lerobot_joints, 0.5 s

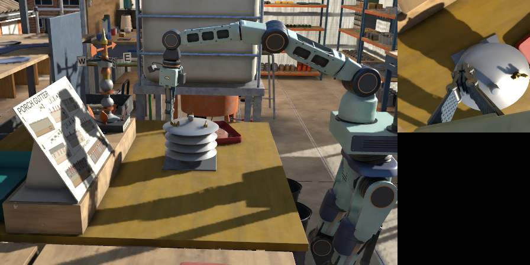R joints -10 60 -21 40 19 79 7, 720 30 1072, 5 0 -100, -19 -98 -1, 0. Torso joints 437. Base. Camera 556 1664 1548, 3 -95 -31, -100 -4 1
{"j1.pos": -9.8, "j2.pos": 59.6, "j3.pos": -21.3, "j4.pos": 40.2, "j5.pos": 18.6, "j6.pos": 79.2, "j7.pos": 6.9, "grip.pos": 0, "t1.pos": 437.0, "forward.pos": 0.0, "left.pos": 0.0, "turn_left.pos": 0.0}

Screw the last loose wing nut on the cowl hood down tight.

{"j1.pos": -9.3, "j2.pos": 58.0, "j3.pos": -21.3, "j4.pos": 42.4, "j5.pos": 17.9, "j6.pos": 81.8, "j7.pos": 5.7, "grip.pos": 19, "t1.pos": 437.0, "forward.pos": 0.0, "left.pos": 0.0, "turn_left.pos": 0.0}
